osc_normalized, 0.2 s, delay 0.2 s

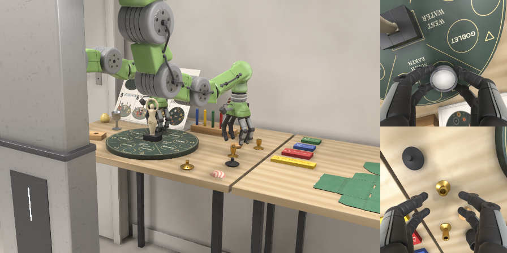R 602 -246 66, 0 0 -100, 34 94 0, 59, tips 18 -38 147, 18 37 147, -18 37 147, -18 -37 147. L 647 147 43, -1 0 -100, 34 94 0, 33, tips 19 25 146, 18 -24 146, -18 -23 145, -18 23 145. Base. Camera -902 -900 563, 84 48 -27, 50 -87 1

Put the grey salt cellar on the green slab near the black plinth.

[0.000, 0.000, 0.000, 0.000, 0.000, 0.000, 0.06, 0.000, 0.000, 0.000, 0.000, 0.000, 0.000, 0.000, 0.000, 0.000, 0.000, 0.000, 0.000, 0.000, 0.000, 0.000, 0.000, 0.000, 0.000, 0.71, 0.000, 0.000, 0.000, 0.000, 0.000, 0.000, 0.000, 0.000, 0.000, 0.000, 0.000, 0.000, 0.000, 0.000, 0.000]
